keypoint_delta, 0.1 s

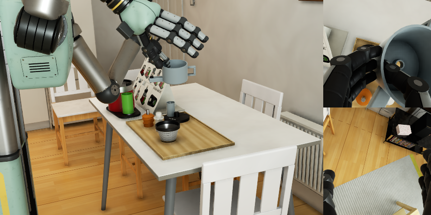R 22 151 877, 66 74 12, 56 -38 -74, 126, tips 0 -75 145, 23 74 147, 0 74 147, -23 74 147. L 4 380 1918, 54 79 29, 53 -5 -85, 0, tips 0 9 145, 23 -2 145, 0 -6 146, -23 -6 147. Base. Camera 680, -1 30 96, 100 5 0

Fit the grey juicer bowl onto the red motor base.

R500500500500500500499500500 L480484511494499519483499522t500478488i500508496m500510495r500514494 B500500500
